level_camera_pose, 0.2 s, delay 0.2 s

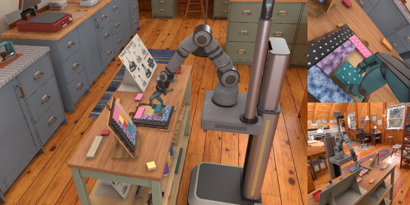R -22 961 1399, 24 97 -6, -94 25 22, 34, tips 13 13 104, 18 60 105, 3 60 106. Base. Camera 1796, -3 55 83, 100 5 0
R494740600524597494406525522034t500500500i500500500m500500500 B500500500

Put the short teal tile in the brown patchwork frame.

R494741600524597494406525522020t501515497i500490498m500494499
